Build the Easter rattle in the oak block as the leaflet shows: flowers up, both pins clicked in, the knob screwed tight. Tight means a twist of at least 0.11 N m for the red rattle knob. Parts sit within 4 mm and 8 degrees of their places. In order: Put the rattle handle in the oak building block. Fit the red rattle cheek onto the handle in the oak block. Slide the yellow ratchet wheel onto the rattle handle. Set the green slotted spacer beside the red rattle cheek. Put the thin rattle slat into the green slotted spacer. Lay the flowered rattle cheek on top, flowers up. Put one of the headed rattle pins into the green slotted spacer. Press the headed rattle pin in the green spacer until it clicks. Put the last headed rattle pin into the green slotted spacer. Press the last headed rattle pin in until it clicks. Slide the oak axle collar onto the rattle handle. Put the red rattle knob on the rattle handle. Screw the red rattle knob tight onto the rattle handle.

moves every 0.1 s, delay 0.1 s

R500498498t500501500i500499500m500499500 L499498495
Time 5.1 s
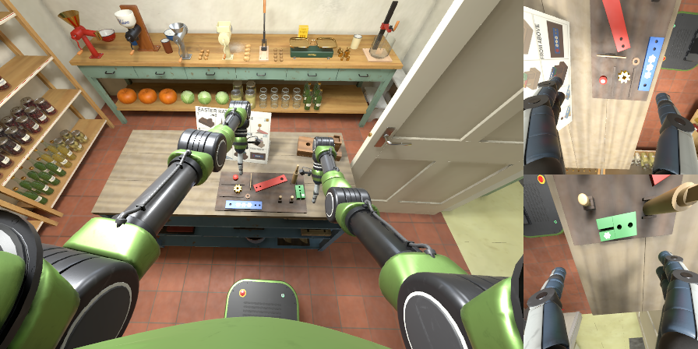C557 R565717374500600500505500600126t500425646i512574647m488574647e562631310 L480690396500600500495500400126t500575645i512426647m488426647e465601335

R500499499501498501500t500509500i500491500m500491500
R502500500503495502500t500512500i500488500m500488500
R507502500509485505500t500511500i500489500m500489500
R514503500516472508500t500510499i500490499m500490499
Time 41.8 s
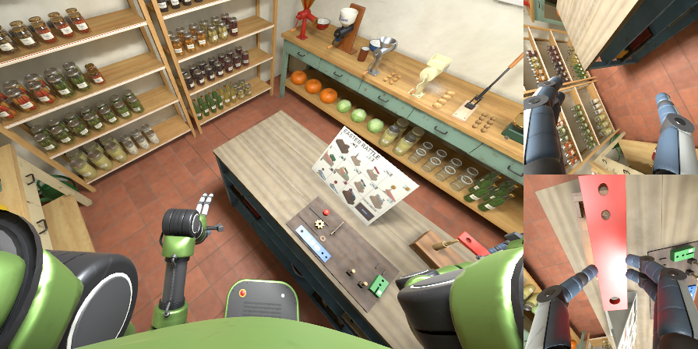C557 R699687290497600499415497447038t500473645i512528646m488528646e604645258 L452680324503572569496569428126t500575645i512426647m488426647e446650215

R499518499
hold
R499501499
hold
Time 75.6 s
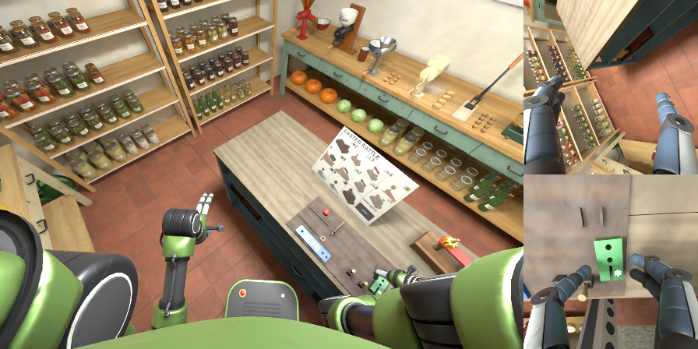C557 R626730270500600500568500427054t500464646i512535647m488534646e555657245 L452680324503572569496570428126t500575645i512426647m488426647e446650215

R498509499
R498517499
R498523499
R499521500
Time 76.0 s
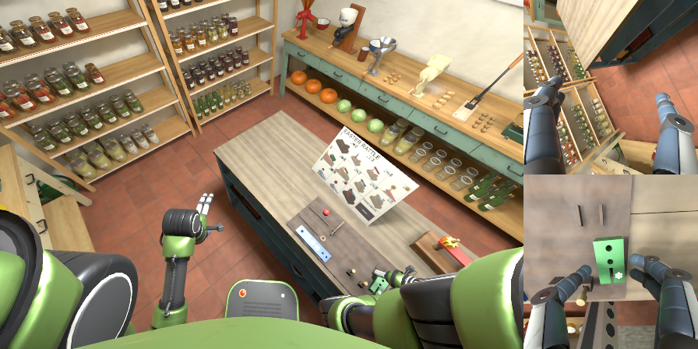C557 R626733270500600500568500427054t500464646i512535647m488534646e555657245 L452680324503572569496570428126t500575645i512426647m488426647e447650215

R499516500
hold
R499504499
hold
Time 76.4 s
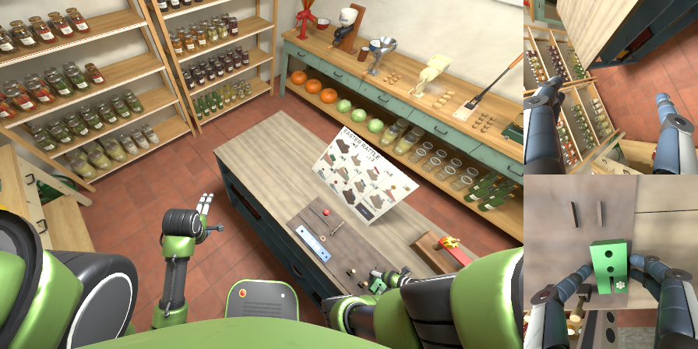C557 R626739270500600500568500427054t500464646i512535647m488534646e556658246 L452680324503572569496569428126t500575645i512426647m488426647e446650215

hold
hold
Rt500505500i500495500m500496500
hold
Rt500505500i500495500m500496501
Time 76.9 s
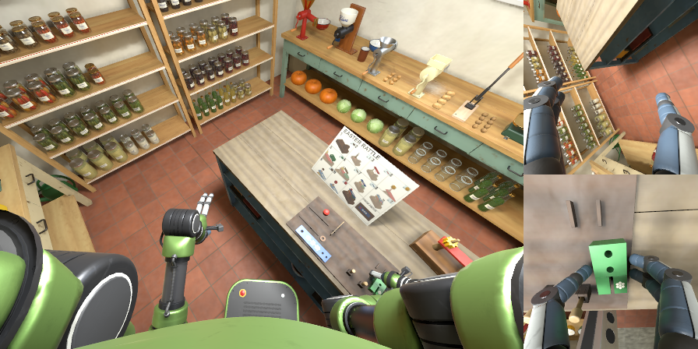C557 R626739270500600500568500427050t500466646i512533647m488533646e556658246 L452680324503572569496570428126t500575645i512426647m488426647e446650215

Rt500505500i500495500m500496500
Rt500505500i500495500m500496500
Rt500505500i500495500m500495500
Rt500499500i500500499m500499500
Rt500507498i500495499m500496499
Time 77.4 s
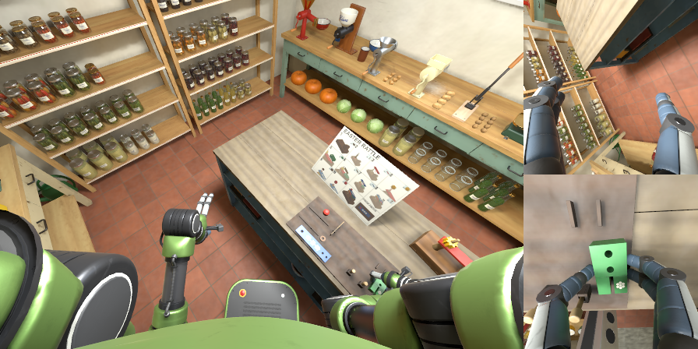C557 R626739270500600500568500427041t500470646i512528647m488529647e556658246 L452680324503572569496570428126t500575645i512426647m488426647e446650215

Rt500514496i500490498m500491498
Rt500519494i500486497m500487497
hold
Ri500485496m500486496
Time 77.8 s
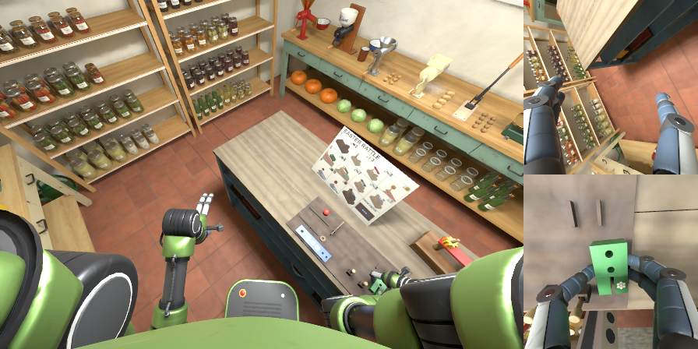C557 R626739270500600500568500427039t500472645i512528647m488528646e556658246 L452680324503572569496570428126t500575645i512426647m488426647e446650215

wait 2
R500497500
R503494500500502500500
R514485502500508500500
R528477503500516500500
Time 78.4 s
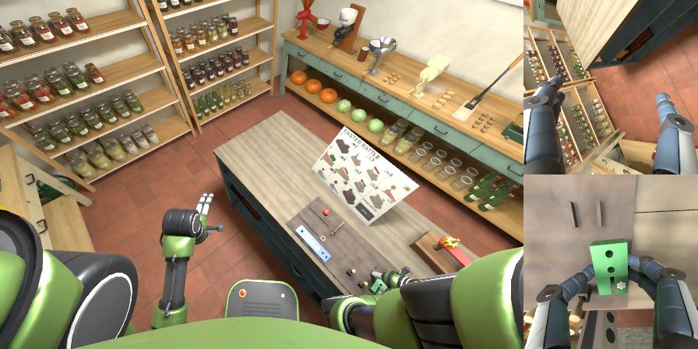C557 R626738270500600500568500427038t500473645i512528647m488528646e556658246 L452680324503572569496570428126t500575645i512426647m488426647e446650215

R546470505499526500500
R560467507499534500500
R570466508500539500500
R574466509500542500500
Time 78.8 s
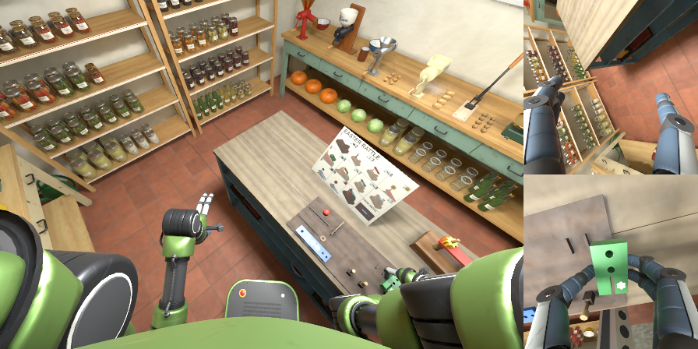C557 R638730271500600499548499412038t500473645i512528647m488528646e563657246 L452680324503572569496570428126t500575645i512426647m488426647e447650215

R575467509500543500500
R575466509500544500500
R575466509500544499500
R575466509500543499500
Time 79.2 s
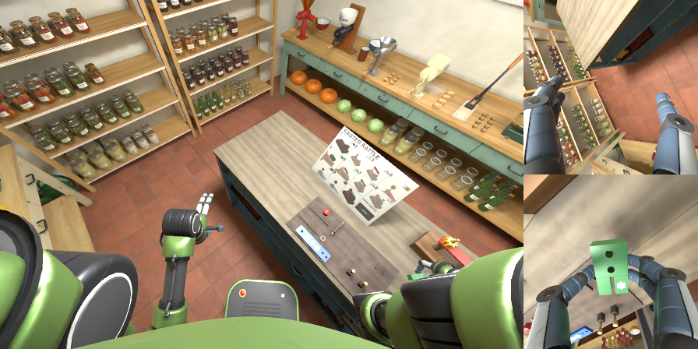C557 R663720274499600499502499400038t500473645i512528647m488528646e578655248 L452680324503572569496570428126t500575645i512426647m488426647e446650215

R575467509499543499500
R575470509499544499500
R576475509499544499500
R575482509499544498500
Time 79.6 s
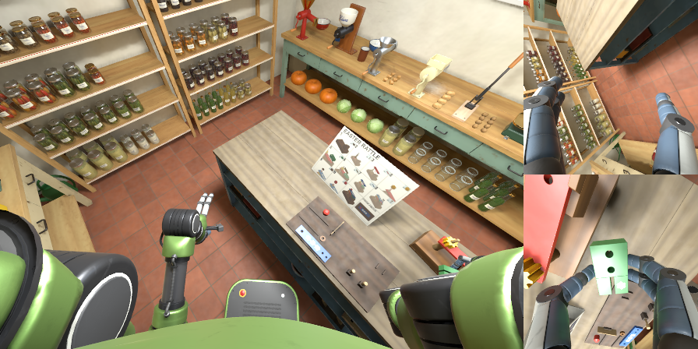C557 R688709277498600499454498411038t500473645i512528647m488528646e595650251 L452680324503572569496570428126t500575645i512426647m488426647e446650215

R566492508499538498500
R553500506499531498500
R533504504500520498500
R517504501
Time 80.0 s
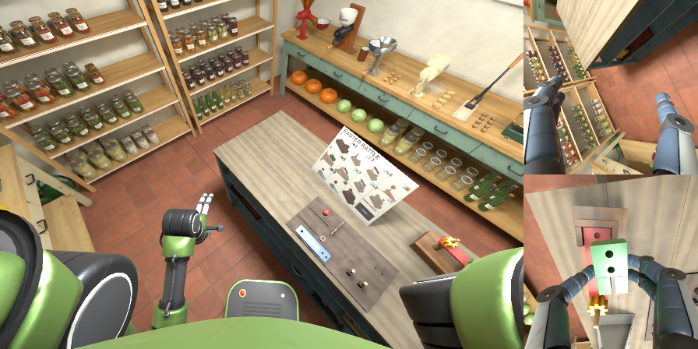C557 R710706280497600499420497440038t500473645i512528647m488528646e613639255 L452680324503572569496570428126t500575645i512426647m488426647e446650215

R505503499500504499500
hold
hold
hold
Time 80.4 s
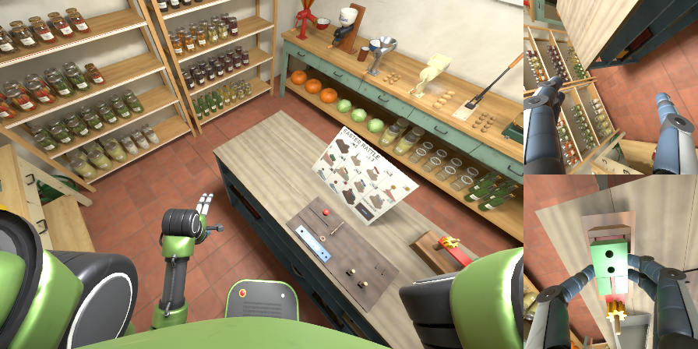C557 R715707281498600499415498448038t500473645i512528647m488528646e617636257 L452680324503572569496569428126t500575645i512426647m488426647e446650215

hold
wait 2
R498498499
hold
hold
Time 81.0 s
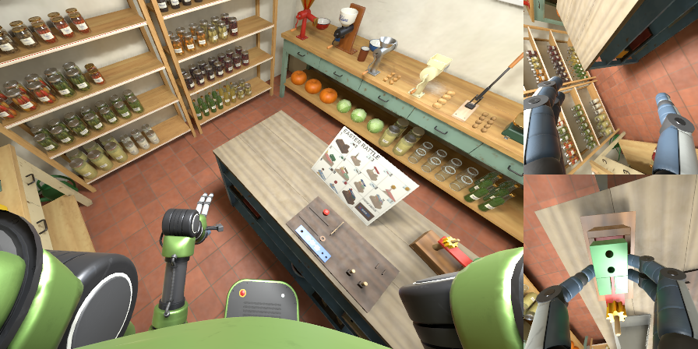C557 R715707281498600499415498448038t500473645i512528647m488528646e617636257 L452680324503572569496569428126t500575645i512426647m488426647e446650215

hold
R499501499
R499503499499500500500
R499504498
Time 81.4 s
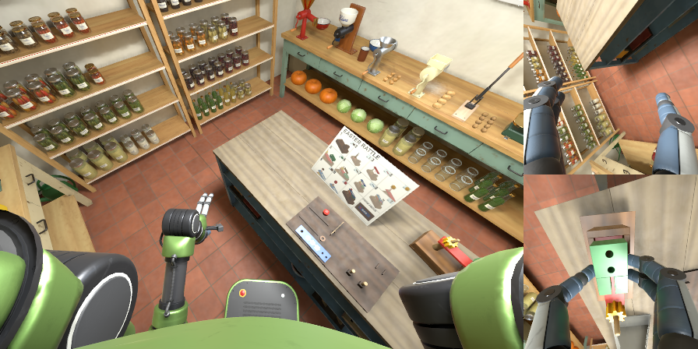C557 R715708281498600499415498448038t500473645i512528647m488528646e617636257 L452680324503572569496569428126t500575645i512426647m488426647e446650215

R500504498
hold
hold
hold
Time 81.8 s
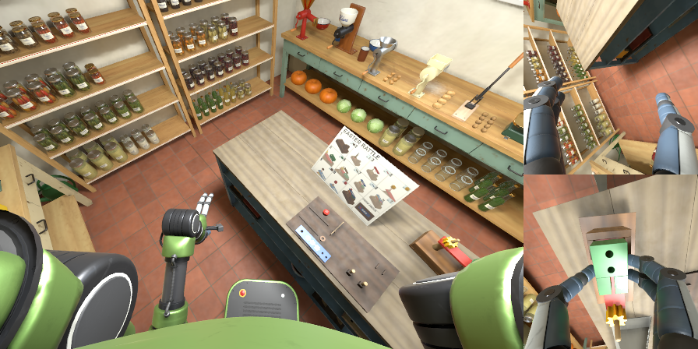C557 R715709280498600498415497448038t500473645i512528647m488528646e617636257 L452680324503572569496569428126t500575645i512426647m488426647e446650215

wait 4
R498499499
R498500499
R498501499
R498502500
R499502500t500516496i500484496
R499501500
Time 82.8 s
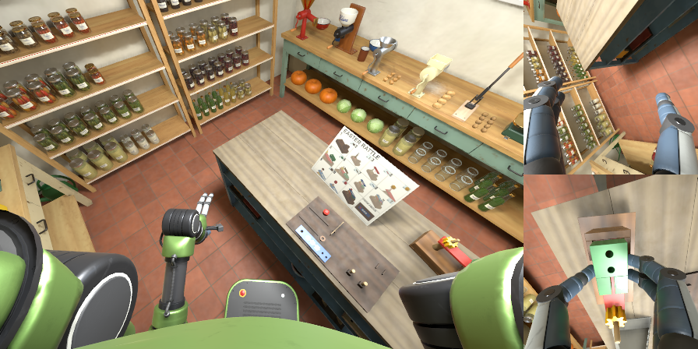C557 R715710280498600498415497448038t500473645i512528647m488528646e617636257 L452680324503572569496569428126t500575645i512426647m488426647e446650215

R499502499
R499504499
R499504499
hold
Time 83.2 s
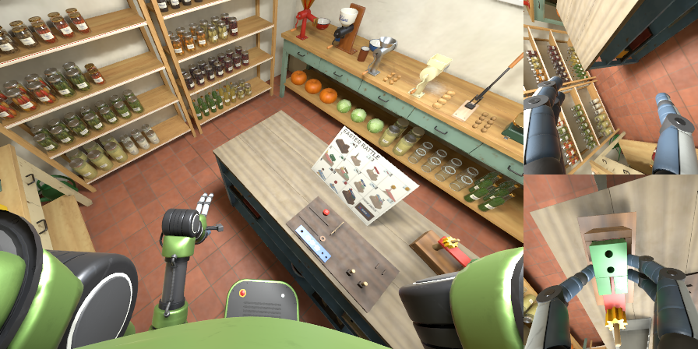C557 R715711280498600498415497448038t500472645i512528647m488528646e618636257 L452680324503572569496569428126t500575645i512426647m488426647e446650215

R499501499
hold
hold
R499499499
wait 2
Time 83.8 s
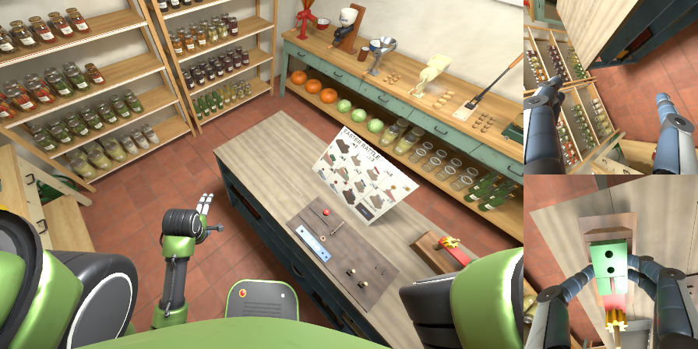C557 R715712280498600498415498448038t500472645i512528647m488528646e618635257 L452680324503572569496569428126t500575645i512426647m488426647e446650215

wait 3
Rt500511498i500490498m500491498
Rt500503500i500498500m500498500
Rt500499500i500501500m500501500
Rt500498500i500502500m500502500
Rt500497500i500503500m500503500
Rt500496500i500505500m500505500
Rt500496500i500505500m500504500
Ri500505500
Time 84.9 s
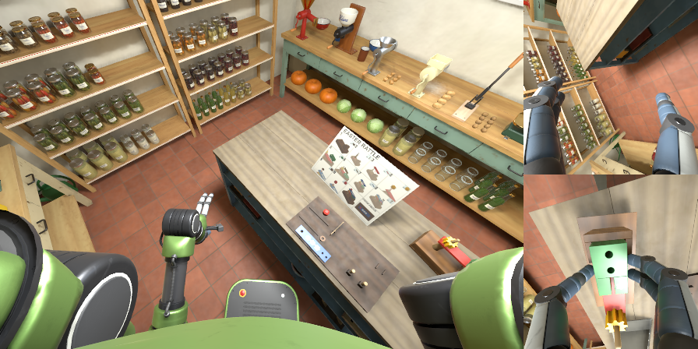C557 R715712280498600498415497448046t500468645i512531647m488531646e618635257 L452680324503572569496569428126t500575645i512426647m488426647e446650215

hold
Rt500499500i500501500
Ri500499500
R499498500i500499500
R499496500
R499491499
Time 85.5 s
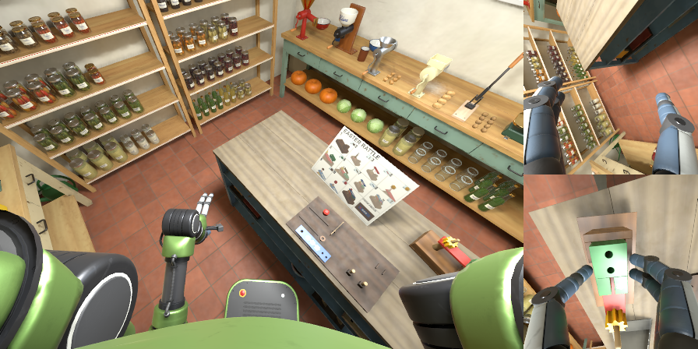C557 R715712280498600498415497448052t500465645i512534647m488534646e618635257 L452680324503572569496569428126t500575645i512426647m488426647e446650215

R499485499
R499481499
R499482499
R499487499
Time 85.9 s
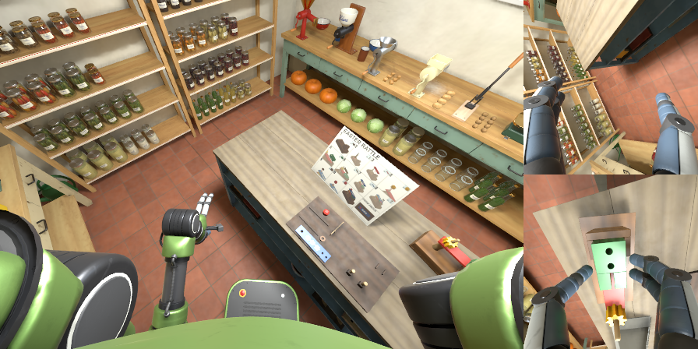C557 R715708280498600498415498448052t500465645i512534647m488534646e617636257 L452680324503572569496569428126t500575645i512426647m488426647e446650215

hold
hold
R499498500
hold
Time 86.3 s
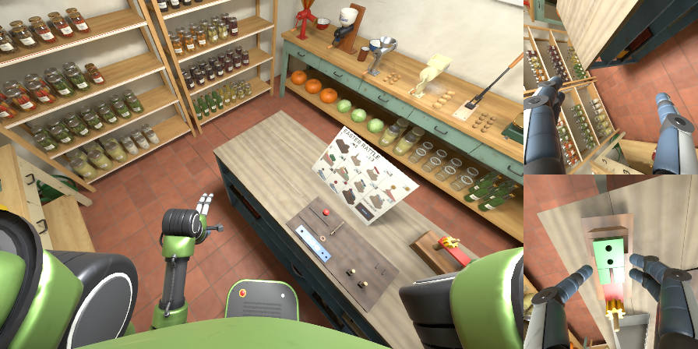C557 R715705280498600498415497448052t500465645i512534647m488534646e617636256 L452680324503572569496569428126t500575645i512426647m488426647e446650215

Rt500502500i500498500m500499500
R495498501500499500500t500510500i500490500m500490500
R491497502500497500500t500512500i500488500m500488500
R475495509500491500500t500512500i500488500m500488500
R457491516500483500500t500511500i500488500m500488500
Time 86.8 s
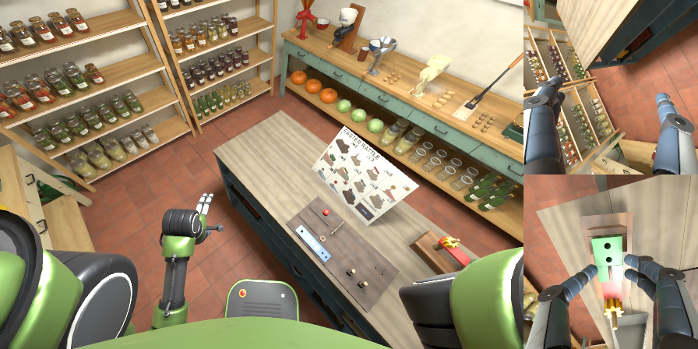C557 R713705281498600498416497446033t500475645i512525647m488525647e616637257 L452680324503572569496569428126t500575645i512426647m488426647e446650215

R439490524501476500500t500505499i500496499m500497499
R428489528501472500500t500501500i500498500m500499500
R422495530501469500500t500503499i500497499m500498499
R420503531501468500500t500511496i500490497m500491498
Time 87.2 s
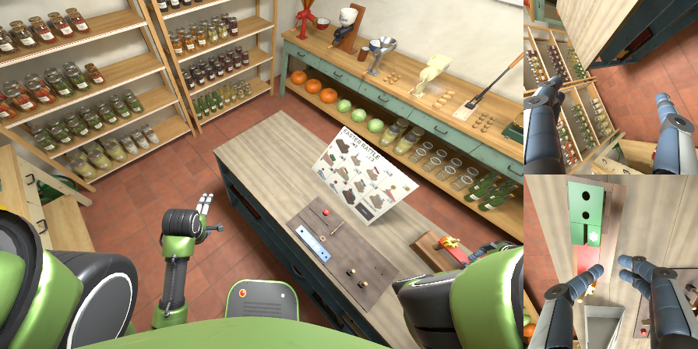C557 R695702289499600498432498426021t500481645i512519646m488519646e602646256 L452680324503572569496569428126t500575645i512426647m488426647e446650215

R420512531501468501500t500503500i500497500m500496500
R421517532501468501500t500505498i500496499m500496499
R421520532500468501500t500496503i500503502m500502502
R421521532500468501500t500501500i500499500m500499500
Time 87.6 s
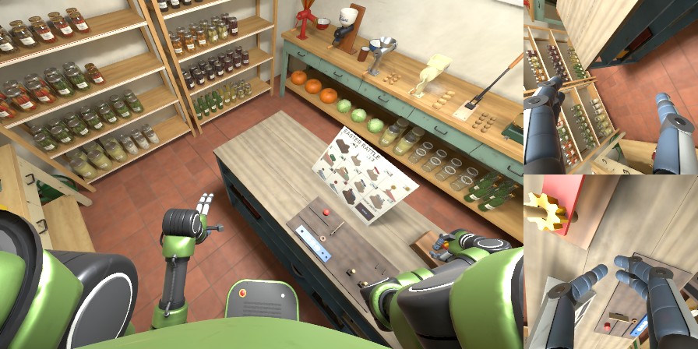C557 R669705299500600498463499407009t500487643i512513645m488514645e584654254 L452680324503572569496569428126t500575645i512426647m488426647e446650215

R420521531501468501500t500496502i500502501m500501501
R420521531501468501500t500498501
R421521531501468501500
R421522531501468501500
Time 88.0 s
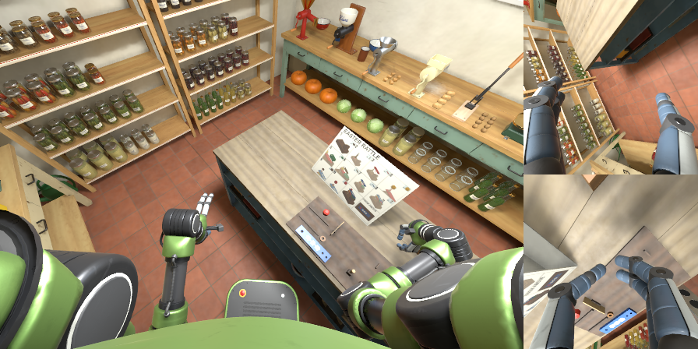C557 R644712309501600498498498400013t500484645i512515646m488515646e569657251 L452680324503572569496569428126t500575645i512426647m488426647e446650215

R421522531501468501500
R421522531501468501500
R422521531501469501500
R423522530501469501500
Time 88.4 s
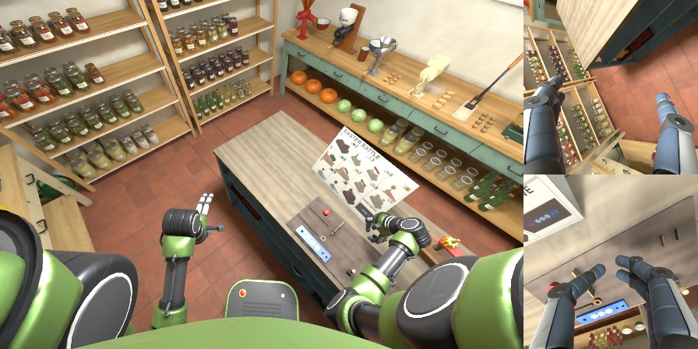C557 R618720320501600499534499406014t500484646i512515646m488515646e560658247 L452680324503572569496569428126t500575645i512426647m488426647e446650215

R431523526501472501500
R444524522501477501500
R462521515501485501500
R479516508501492501500
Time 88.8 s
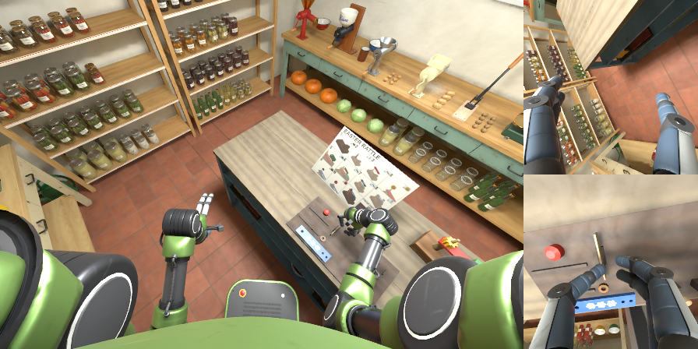C557 R597727328501600499561499420014t500484646i512515646m488515646e558658245 L452680324503572569496569428126t500575645i512426647m488426647e447650215

hold
R498504501
hold
hold
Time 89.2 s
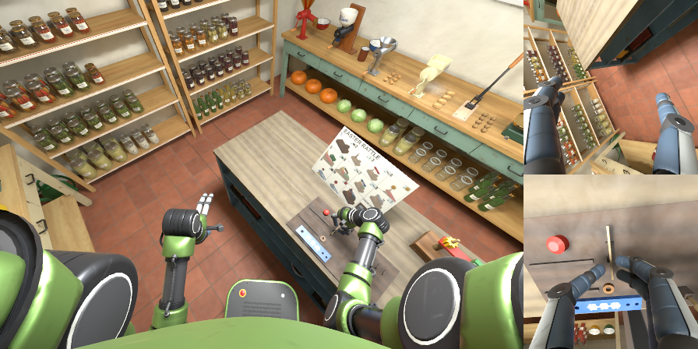C557 R593730330500600500564500423014t500484646i512515646m488515646e558658245 L452680324503572569496569428126t500575645i512426647m488426647e447650215

hold
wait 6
R500504499
R499508498
R499517498
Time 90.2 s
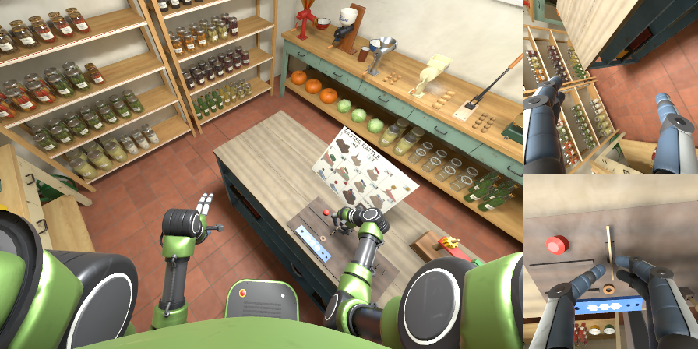C557 R593731330500600500564500423014t500484646i512515646m488515646e558658245 L452680324503572569496569428126t500575645i512426647m488426647e447650215

R499522498
R499521499
R499515499
R500508499
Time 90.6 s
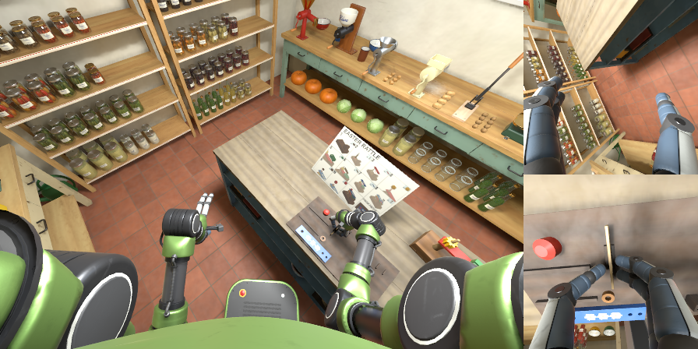C557 R593738329500600500564500423014t500484646i512515646m488515646e559658246 L452680324503572569496569428126t500575645i512426647m488426647e447650215

hold
R500501499
hold
hold
Rt500505500i500495500m500496500
